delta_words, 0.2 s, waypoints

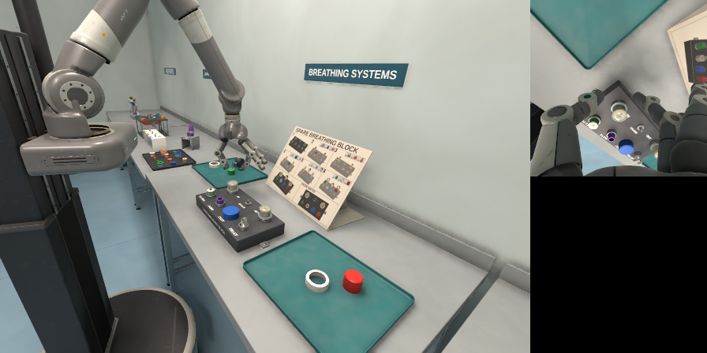R -110 353 947, 4 100 0, 99 -4 -11, 49, tips 0 -37 176, 30 119 162, 0 35 178, -30 116 164. Base. Camera 487, 2 39 92, 100 -4 0

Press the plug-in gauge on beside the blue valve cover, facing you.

R up 1 away 53 cw 5 open 1t500500500i500505496m500500500r500508494 B500500500
